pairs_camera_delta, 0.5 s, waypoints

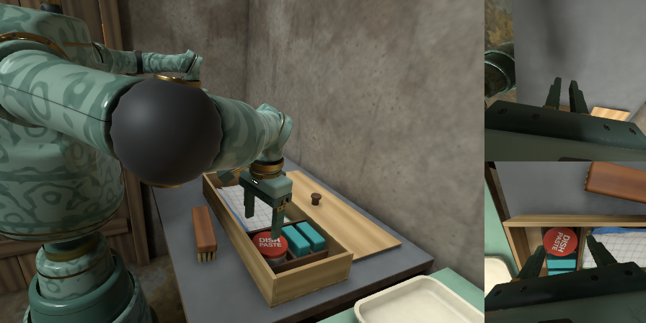R 42 130 594, -2 91 42, -60 -35 72, 76. L -184 -147 1040, -3 92 39, 92 -13 37, 16. Base. Camera 1263, 3 -92 -39

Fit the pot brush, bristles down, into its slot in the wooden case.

R: position x=-55 y=+0 z=+2 rotation rx=+6.3 ry=-28.4 rz=-14.4 grip=-4 | L: position x=+0 y=+0 z=+0 | base forward=+0 left=+0 turn_left=+0.0
